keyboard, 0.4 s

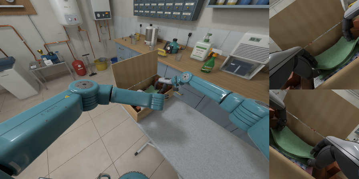R 174 462 491, -27 96 5, -61 -21 76, 18, tips 15 30 124, 21 63 126, 4 64 125. L 41 463 386, 0 96 27, 61 21 -76, 19, tips 15 -30 124, 21 -64 126, 4 -64 125. Base. Head 6 43. Camera 1395, 0 68 73, 100 0 0

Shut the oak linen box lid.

R> d6 r8 s7 k4 l3 z5 thumb 0 -1 0 L> d7 r8 s7 k4 l3 z6 thumb 0 1 0 index 0 -1 0 middle 0 -1 0
